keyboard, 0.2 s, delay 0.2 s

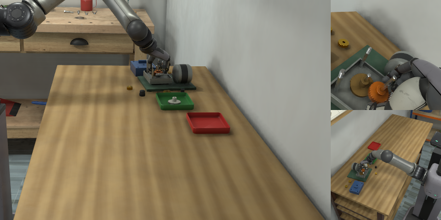R -4 493 1780, -8 96 28, 97 0 26, 27, tips 13 12 104, 13 66 105, 6 37 62, -8 34 56. Base. Camera 549, 1 34 94, 100 -4 0

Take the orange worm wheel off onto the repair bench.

> x9 thumb 0 3 0 index 0 -3 0
